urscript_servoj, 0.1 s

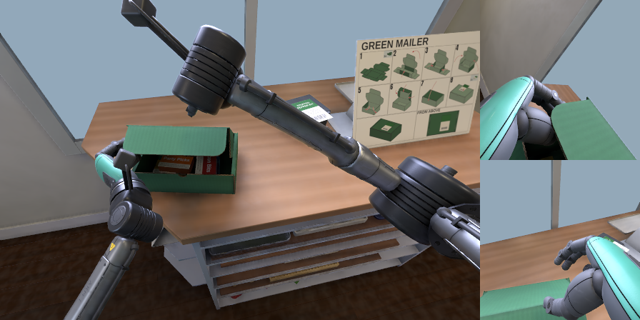R joints 65 11 -59 114 11 -105 104, 498 72 238, 39 43 -81, 85 -51 13, 50, tips 15 14 124, 24 79 125, 6 79 125, -10 40 66, -21 39 60. L joints -7 17 -18 128 -56 -63 139, 495 245 124, 96 -11 -24, -14 -99 -9, 0, tips 15 -39 124, 24 -53 125, 6 -52 125, -10 -43 56, -22 -42 51. Torso joints 287. Base. Head 0 42. Camera 117 0 473, 69 0 -73, 0 -100 0
servoj([1.1337, 0.1924, -1.0270, 1.9837, 0.1992, -1.8253, 1.8221]) # right
rq_move(122) # right
set_thumb([0.015, 0.014, 0.124]) # right
set_index([0.024, 0.079, 0.125]) # right
set_middle([0.006, 0.079, 0.125]) # right
set_ring([-0.010, 0.040, 0.066]) # right
set_little([-0.021, 0.039, 0.060]) # right
servoj([-0.1258, 0.3027, -0.3132, 2.2370, -0.9762, -1.0973, 2.4289]) # left
rq_move(255) # left
set_thumb([0.015, -0.039, 0.124]) # left
set_index([0.024, -0.053, 0.125]) # left
set_middle([0.006, -0.052, 0.125]) # left
set_ring([-0.010, -0.043, 0.056]) # left
set_little([-0.022, -0.042, 0.051]) # left
set_torso([0.287])
set_base([0.000, 0.000, 0.0000])
set_head([0.0005, 0.7324])

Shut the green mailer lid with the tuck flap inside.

servoj([1.2919, 0.1143, -1.1084, 1.8233, 0.3734, -1.8098, 1.7762]) # right
servoj([-0.1198, 0.3027, -0.3136, 2.2245, -0.9632, -1.0970, 2.4192]) # left
set_thumb([0.015, -0.054, 0.119]) # left
set_index([0.022, -0.049, 0.123]) # left
set_middle([0.005, -0.045, 0.121]) # left
set_ring([-0.011, -0.043, 0.056]) # left
set_little([-0.021, -0.041, 0.052]) # left
set_base([0.000, 0.000, 0.0001])
